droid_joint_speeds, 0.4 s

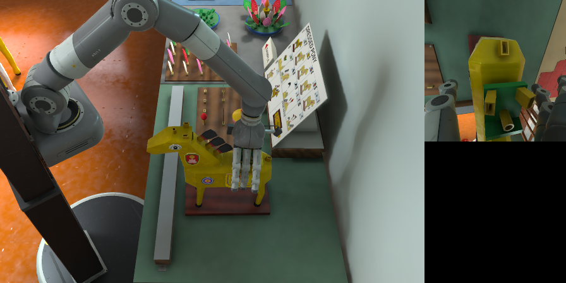R joints 31 43 -5 95 -26 57 83, 484 -366 205, -20 -11 -97, -56 -80 20, 152, tips 0 -93 176, 30 123 158, 0 90 178, -30 122 159. Torso joints 825. Base. Camera -23 -949 1266, 35 52 -78, 82 -57 -1

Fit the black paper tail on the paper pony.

[-0.02, -0.19, -0.03, -0.01, -0.04, 0.24, -0.14, 0.13, 0.000, 0.037, 0.000, 0.000, 0.000, 0.000, 0.000, -0.041, 0.002, 0.000, 0.000, 0.000, 0.000, 0.000, 0.000, 0.000]
